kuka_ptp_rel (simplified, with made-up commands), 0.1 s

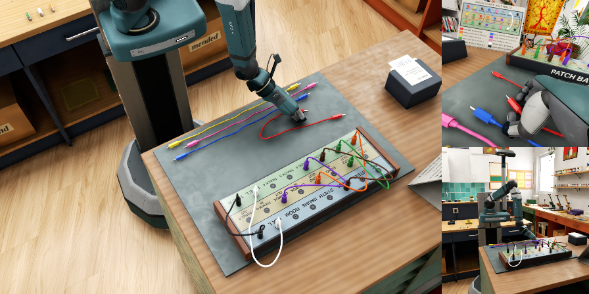R joints -40 51 122 -40 46, 442 370 6, -5 53 -85, 100 9 0, 17, tips 17 25 106, 17 69 107, 6 44 75. Torso joints 706. Base. Camera 1245 -135 1147, -56 16 -81, 38 92 -7

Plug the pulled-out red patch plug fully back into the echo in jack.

GRIP(16.9)
